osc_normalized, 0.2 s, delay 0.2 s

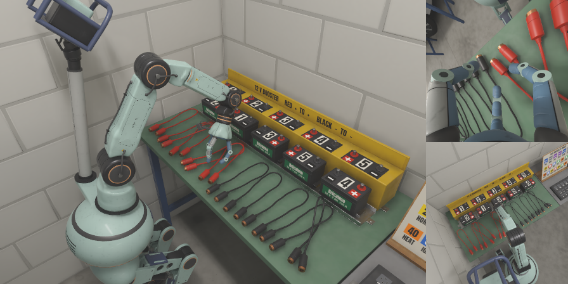R 318 -127 88, -52 -20 -83, 76 31 -56, 57, tips 0 -44 147, 28 16 147, -29 16 147. Base. Camera -265 -962 949, 46 65 -61, 79 -61 -5

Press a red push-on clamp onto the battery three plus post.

[0.000, -0.006, -0.004, 0.006, 0.003, -0.006, 0.58, 0.000, 0.015, -0.009, -0.038, -0.023, -0.016, 0.038, -0.023, -0.016, 0.000, 0.000, 0.000]
